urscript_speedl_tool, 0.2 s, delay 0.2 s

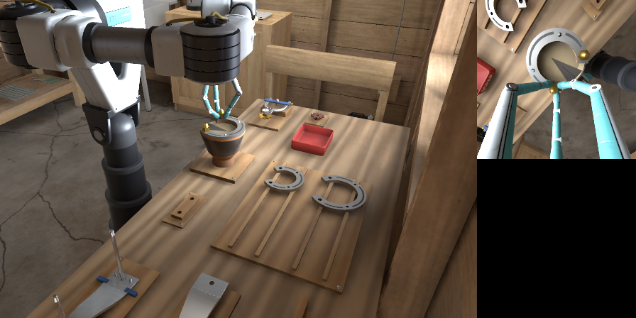R -53 494 1015, 1 100 0, -96 1 28, 13, tips 0 -16 199, 8 4 197, -12 8 199. Camera 630, 0 54 84, 100 -1 0

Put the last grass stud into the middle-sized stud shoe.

speedl(in_tool([-0.009, 0.010, 0.000, 0.00, 0.00, 2.00]), a=5)
rq_move(254)
set_thumb([0.000, 0.000, 0.000])
set_index([0.005, -0.001, 0.002])
set_middle([-0.003, 0.005, 0.001])
